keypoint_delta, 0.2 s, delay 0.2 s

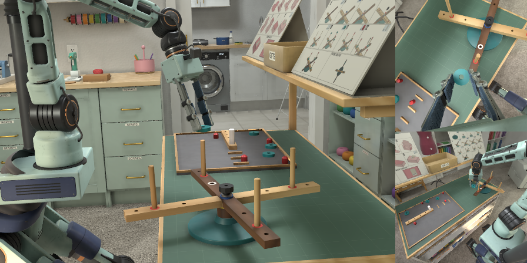R 0 255 1232, 30 92 -24, -63 1 -77, 39. Base. Camera 1204, -1 22 97, 100 4 0

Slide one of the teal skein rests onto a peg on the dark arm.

R488498459493500486503500506 B500500500
